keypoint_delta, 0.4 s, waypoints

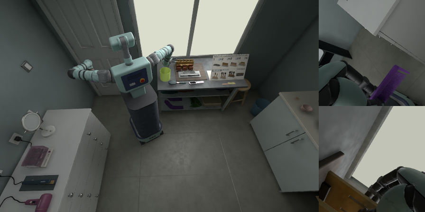R 193 1152 1540, 96 26 10, -10 -2 99, 15, tips 13 25 105, 18 53 105, 3 53 105. L -774 1082 1120, 18 97 17, -9 -16 98, 0, tips 13 -31 104, 18 -41 105, 4 -42 106. Base. Camera 1996, -3 82 57, 100 4 0

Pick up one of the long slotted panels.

R512502501498501504499501495t501500499i500500500m500500500 L500500500t501488496i499505498m500504498 B500500500
